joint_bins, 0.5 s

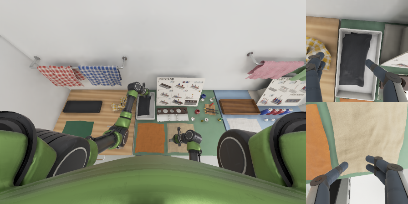R joints 11 -42 122 34 -87 75, 195 -193 87, 2 -10 -99, 0 -100 10, 41, tips 0 -29 145, 12 29 146, -12 28 146. L joints -11 11 85 35 -77 93, 583 75 132, 25 5 -97, 0 -100 -5, 93, tips 0 28 147, 12 -82 142, -12 -82 142. Torso joints 773. Base. Head 0 63. Camera 96 0 959, 46 0 -89, 0 -100 0

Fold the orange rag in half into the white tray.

57 127 128 138 168 185 90 128 128 128 128 128 128 128 128 128 121 105 155 131 119 144 130 128 128 128 128 142 128 128 142 128 128 128 128 128 128 128
